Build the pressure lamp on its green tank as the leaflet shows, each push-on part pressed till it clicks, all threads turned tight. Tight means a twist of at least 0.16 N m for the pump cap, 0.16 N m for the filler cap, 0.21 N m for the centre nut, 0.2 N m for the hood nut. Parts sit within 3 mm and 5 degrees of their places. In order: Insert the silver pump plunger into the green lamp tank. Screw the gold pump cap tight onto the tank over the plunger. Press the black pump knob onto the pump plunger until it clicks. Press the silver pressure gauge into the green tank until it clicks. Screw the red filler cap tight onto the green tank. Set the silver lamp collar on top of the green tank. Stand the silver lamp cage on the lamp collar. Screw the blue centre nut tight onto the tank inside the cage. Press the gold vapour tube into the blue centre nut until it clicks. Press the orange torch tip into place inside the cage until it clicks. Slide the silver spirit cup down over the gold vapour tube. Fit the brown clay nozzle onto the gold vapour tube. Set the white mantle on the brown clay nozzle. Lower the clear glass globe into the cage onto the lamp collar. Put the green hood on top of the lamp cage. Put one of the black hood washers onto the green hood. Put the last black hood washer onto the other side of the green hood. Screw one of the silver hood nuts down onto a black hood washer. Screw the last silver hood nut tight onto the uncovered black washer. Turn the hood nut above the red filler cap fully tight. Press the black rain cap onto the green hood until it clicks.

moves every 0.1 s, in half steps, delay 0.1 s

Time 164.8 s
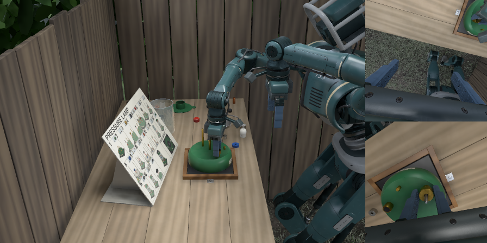C527 R526697574500600500473500404027e559629640 L565637526500600500505500600110e618589473

R500500500500594500500
R500500500500600500500
R500500500500602500500
R500500500501604498500
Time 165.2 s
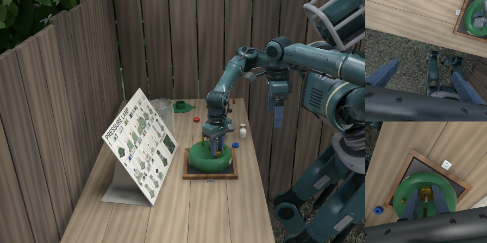C527 R526697573500600499419500441027e560627640 L565637526500600500505500600110e618589473

R500500500501602498500
R500500500501602498500
R500500500501602498500
R502500501501588498510
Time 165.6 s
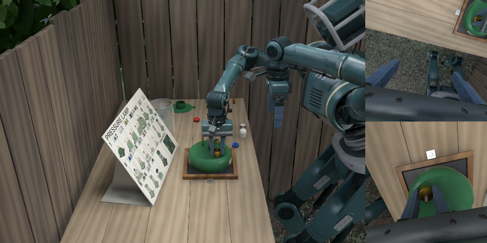C527 R526697573500600499401500513027e560625639 L565637526500600500505500600110e618589473

R502500501500516500505
R500500500500442500500
R500500500500406500500
R500500500500400500500
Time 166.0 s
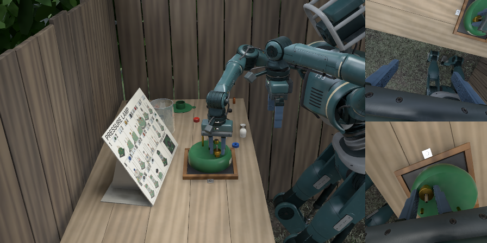C527 R526697574500600500400500510032e560625639 L565637526500600500505500600110e618589473

R500500500500398500500
R500500500500398500500e500502500
R500500500500400500500
R500500500500398500500
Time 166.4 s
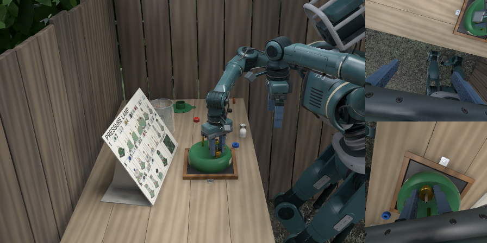C527 R526697574500600500421500439032e560627640 L565637526500600500505500600110e618589473

R500502500498398499500
R500500500498412499489
R500500500500482500500
R500500500502558501500
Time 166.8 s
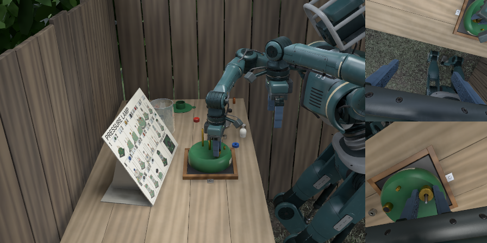C527 R526697574501600500473500404027e559629640 L565637526500600500505500600110e618589473

R500500500500594500500
R500500500500600500500
R500500500500602500500
R500500500500602500500
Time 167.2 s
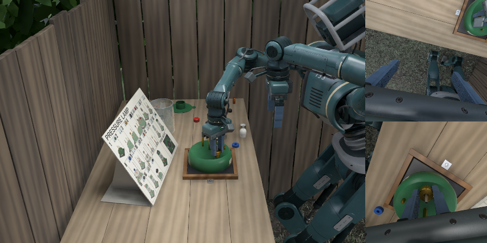C527 R526697574500600499419500441027e559628640 L565637526500600500505500600110e618589473

R500500500501602498500e503484492
R500500500501600498500
R500500500501600498500
R500500500501594498500
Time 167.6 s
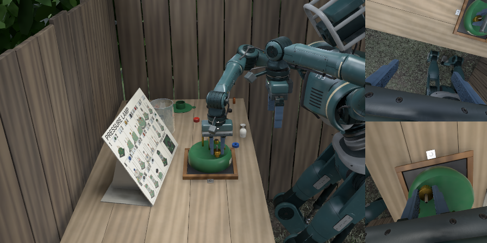C527 R526697574500600499402500522027e560624639 L565637526500600500505500600110e618589473

R500500500501560498500
hold
hold
hold
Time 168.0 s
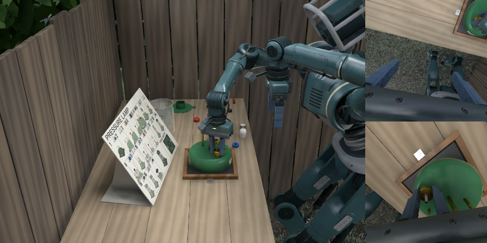C527 R526697574500600499412500547027e560624639 L565637526500600500505500600110e618589473

R500500500500460500510
R500500500500418500505
R502500501500400500500
R502500501500398500500
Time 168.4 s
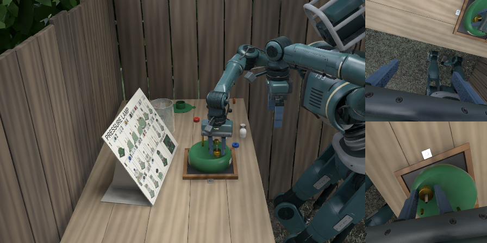C527 R526697574500600499400500500032e560625639 L565637526500600500505500600110e618589473

R500502500500400500500
R500500500500400500500
R500500500500400500500
R500500500500398500500
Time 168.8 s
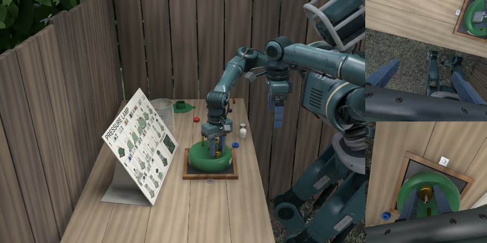C527 R526697574500600500421500439032e559627640 L565637526500600500505500600110e618589473

R500500500500398500500e500502500
R500500500500412500489
R500500500500482500500
R500500500500558500500
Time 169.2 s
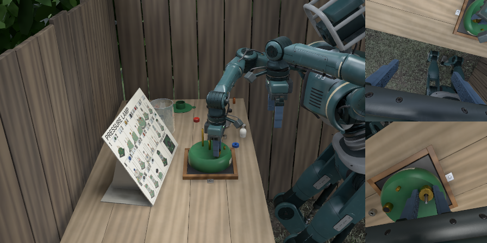C527 R526697574500600500473500404028e559628640 L565637526500600500505500600110e618589473

R500500500500594500500
R500500500501602498500
R500500500501602498500
R500500500500600500500
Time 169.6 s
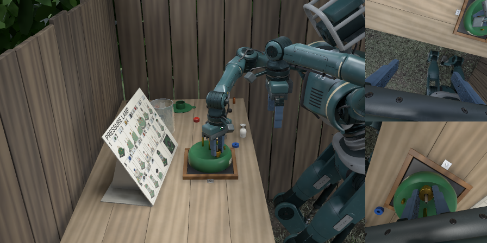C527 R526697573500600500418500442027e559628640 L565637526500600500505500600110e618589473

R500500500500600500500
R500500500501602498500
R500500500501602498500e504484495
R500500500500588500510
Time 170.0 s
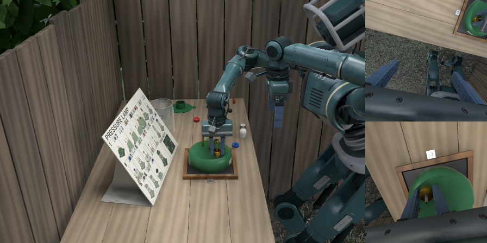C527 R526697573500600499401500513027e560626639 L565637526500600500505500600110e618589473

R502500501500518500504
R502500501500442500500
R500500500500406500500
R500500500500398500500
